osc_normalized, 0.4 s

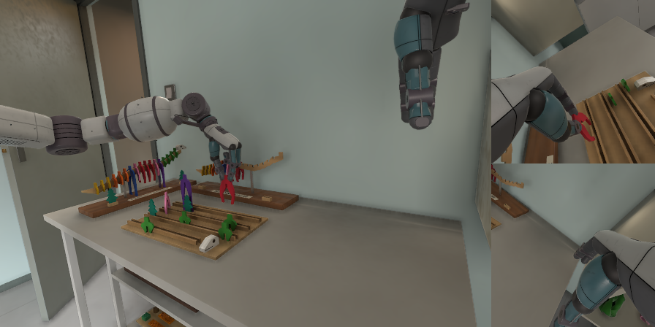R 518 -620 327, 0 0 -100, 100 0 0, 119, tips 21 -14 152, 30 130 154, 6 130 155. L 757 -123 152, 0 1 -100, -5 100 1, 1, tips 21 -41 153, 25 -72 155, 9 -54 81. Base. Camera 90 -601 338, 84 51 -18, 51 -86 -6

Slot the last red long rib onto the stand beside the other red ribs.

[0.000, 0.000, 0.000, 0.000, 0.000, 0.000, -1.00, 0.000, 0.000, 0.000, 0.000, 0.000, 0.000, 0.000, 0.000, 0.000, 0.260, 0.078, 0.228, -0.008, -0.008, 0.454, 0.99, 0.000, 0.000, 0.000, 0.000, 0.000, 0.000, 0.000, -0.006, -0.002, 0.000, 0.000, 0.000]
